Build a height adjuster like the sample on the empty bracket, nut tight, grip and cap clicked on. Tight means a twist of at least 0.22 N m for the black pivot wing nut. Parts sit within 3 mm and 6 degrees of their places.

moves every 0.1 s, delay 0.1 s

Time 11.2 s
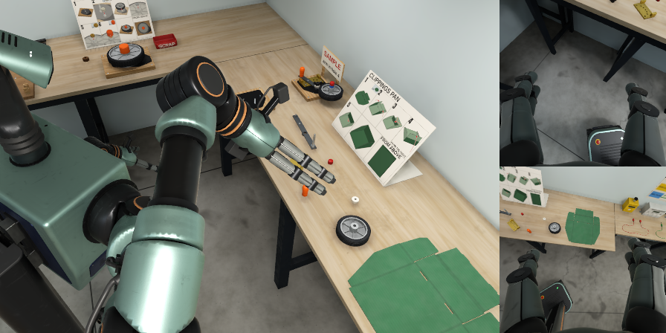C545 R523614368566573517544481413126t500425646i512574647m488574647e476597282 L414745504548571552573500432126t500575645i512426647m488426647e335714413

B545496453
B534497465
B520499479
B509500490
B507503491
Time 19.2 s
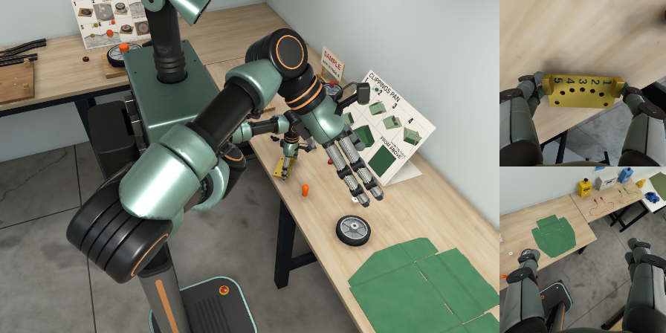C545 R549614364564573477488481403126t500425646i512574647m488574647e461597320 L542784533500600500465500406110t500564646i512437647m488437647e468713505

L489472507
L484471512
L484476514
L487484511
L492490507
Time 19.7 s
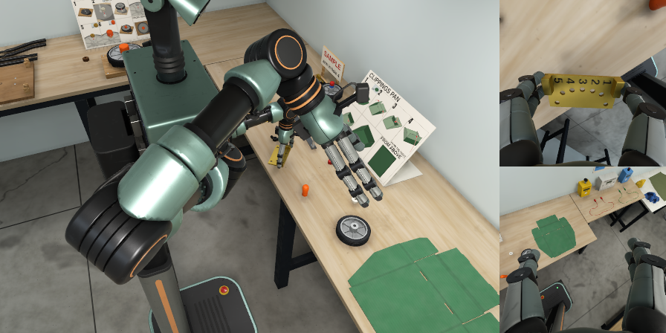C545 R548614364564573477487481403126t500425646i512574647m488574647e461597320 L536771537500600500465500406110t500564646i512437647m488437647e463714508

hold
hold
hold
B501501500
B505507497
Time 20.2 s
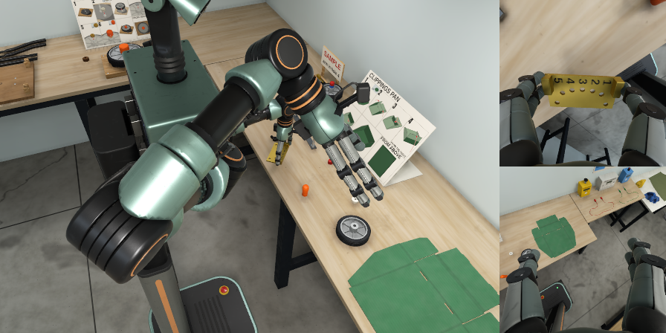C545 R549614364564573477487481403126t500425646i512574647m488574647e461597320 L535769538500600500465500406110t500564646i512437647m488437647e461714509

B512518491
B520531485
B526540482
B530546479
B532547478
